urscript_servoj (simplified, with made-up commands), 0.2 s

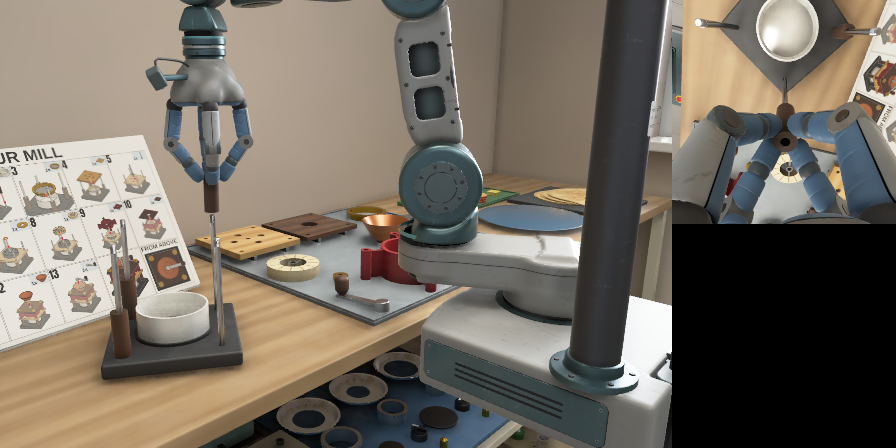R joints -28 -9 2 94 0 84 66, 474 274 244, 0 0 -100, 87 -50 0, 15, tips 0 -16 158, 18 0 157, 0 18 158, -17 0 157. Torso joints 587. Base. Camera -274 786 397, 67 -70 -26, -72 -69 0
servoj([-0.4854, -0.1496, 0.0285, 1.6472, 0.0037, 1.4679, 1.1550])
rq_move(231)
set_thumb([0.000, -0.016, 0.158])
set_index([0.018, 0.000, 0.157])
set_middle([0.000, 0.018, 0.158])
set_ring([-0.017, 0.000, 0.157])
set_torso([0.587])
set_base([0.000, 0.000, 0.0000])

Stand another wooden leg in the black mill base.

servoj([-0.4850, -0.1503, 0.0285, 1.6647, 0.0033, 1.4505, 1.1561])
rq_move(254)
set_thumb([0.000, -0.008, 0.155])
set_index([0.008, 0.001, 0.152])
set_middle([-0.001, 0.003, 0.151])
set_ring([-0.005, 0.001, 0.151])
